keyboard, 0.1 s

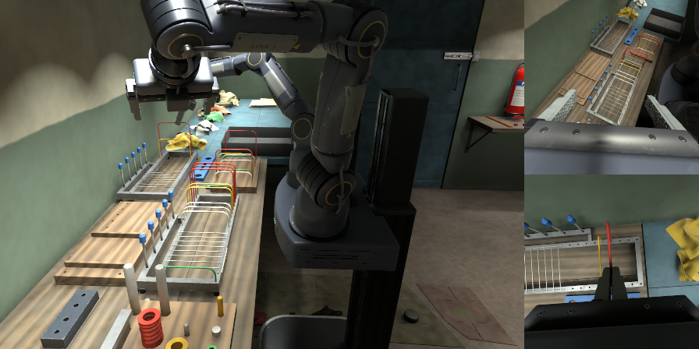R -369 389 1492, -40 91 2, 4 0 100, 3. L -158 137 610, -25 64 72, 94 0 33, 110. Base. Camera 1445, 0 39 92, 100 0 0

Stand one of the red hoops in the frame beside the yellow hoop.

R> f1 x3
